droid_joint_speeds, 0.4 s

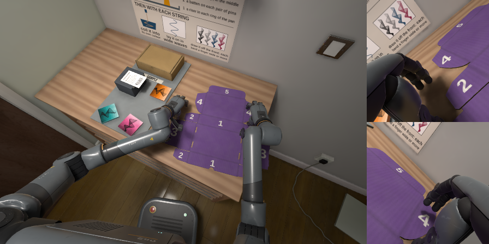R joints 6 25 1 95 24 -44 1, 638 -378 890, 34 1 -94, 94 3 35, 60, tips 17 8 123, 27 85 125, 6 85 125, -16 86 121. L joints 35 21 -57 88 0 -54 57, 624 -43 886, 24 -8 -97, -92 30 -25, 61, tips 17 -8 124, 27 -85 125, 6 -85 124, -16 -85 121. Torso joints 712. Base. Camera 193 -137 1636, 44 9 -89, 14 -99 -3

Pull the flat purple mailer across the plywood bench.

[-0.26, -0.14, 0.00, 0.36, -0.29, -0.17, 0.19, 0.32, 0.000, 0.000, 0.000, 0.000, 0.000, 0.000, 0.000, 0.000, 0.000, 0.000, 0.000, 0.000, -0.13, 0.17, 0.00, 0.28, 0.07, -0.04, -0.09, 0.33, -0.001, -0.003, 0.001, 0.000, 0.000, 0.000, 0.000, 0.000, 0.000, 0.000, 0.000, 0.000, 0.000, 0.000, 0.000, 0.000]
